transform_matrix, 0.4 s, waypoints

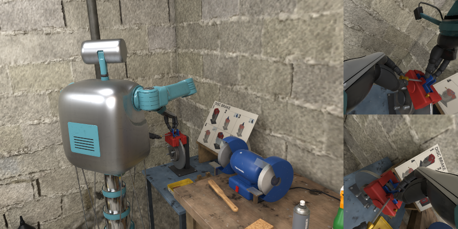R 464 -129 299, -17 -20 -97, 86 -51 -4, 0, tips 16 39 125, 21 54 125, 5 53 125. L 385 -73 269, 75 -59 -31, -60 -80 9, 1, tips 15 -36 124, 16 -57 125, 7 -45 63. Base. Camera -1051 -917 909, 85 44 -29, 45 -89 -5
right matrix: 0.488 0.857 -0.167 0.464 0.834 -0.514 -0.202 -0.129 -0.259 -0.041 -0.965 0.299; gripper: 0.000; thumb: 0.016 0.039 0.125; index: 0.021 0.054 0.125; middle: 0.005 0.053 0.125
left matrix: 0.296 -0.597 0.746 0.385 -0.119 -0.798 -0.591 -0.073 0.948 0.086 -0.308 0.269; gripper: 0.001; thumb: 0.015 -0.036 0.124; index: 0.016 -0.057 0.125; middle: 0.007 -0.045 0.063
base: 0.000 0.000 0.000

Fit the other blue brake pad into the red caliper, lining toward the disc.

right matrix: 0.488 0.857 -0.168 0.463 0.833 -0.514 -0.202 -0.129 -0.259 -0.041 -0.965 0.289; gripper: 0.001; thumb: 0.015 0.053 0.119; index: 0.020 0.046 0.121; middle: 0.005 0.045 0.120
left matrix: 0.299 -0.588 0.752 0.386 -0.117 -0.804 -0.583 -0.073 0.947 0.086 -0.309 0.268; gripper: 0.000; thumb: 0.017 -0.051 0.119; index: 0.019 -0.043 0.119
